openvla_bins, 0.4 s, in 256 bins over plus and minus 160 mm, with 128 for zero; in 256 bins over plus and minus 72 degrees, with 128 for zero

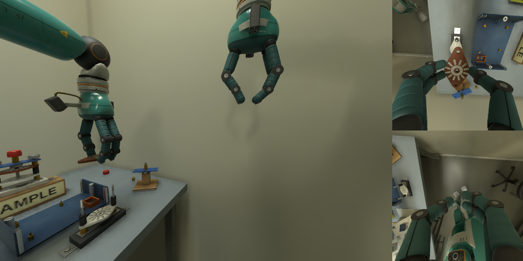R 106 -70 263, 0 99 11, 96 3 -28, 14, tips 0 -16 146, 12 15 146, -12 15 147. L -243 58 326, -1 99 10, -92 -5 38, 41, tips 0 29 145, 12 -29 146, -12 -29 147. Base. Camera 280, 0 -99 -11

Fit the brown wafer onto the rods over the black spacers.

128 128 128 128 128 128 29 128 128 128 128 128 128 128 128 128 129 160 132 128 128 128 53 128 128 128 128 128 128 128 128 128 128 128 128
